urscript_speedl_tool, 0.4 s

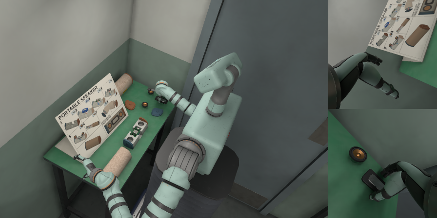R 209 1244 1287, 0 100 0, 41 0 91, 60, tips 13 3 105, 17 75 105, 3 75 105. L -185 1129 646, -58 79 19, 46 51 -72, 81, tips 13 10 103, 18 -89 104, 3 -89 105. Base. Camera 1263, 13 72 69, 98 -18 0

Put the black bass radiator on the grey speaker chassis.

speedl(in_tool([-0.001, 0.000, 0.022, 0.00, 0.00, 0.00]), a=5) # right
rq_move(174) # right
set_thumb([0.000, 0.018, 0.000]) # right
set_index([0.000, -0.024, 0.000]) # right
set_middle([0.000, -0.024, 0.000]) # right
speedl(in_tool([0.000, 0.001, -0.001, 0.00, 0.00, 0.00]), a=5) # left
rq_move(0) # left
set_thumb([0.000, 0.000, 0.000]) # left
set_index([0.000, 0.000, 0.000]) # left
set_middle([0.000, 0.000, 0.000]) # left
set_base([0.000, 0.000, 0.000])
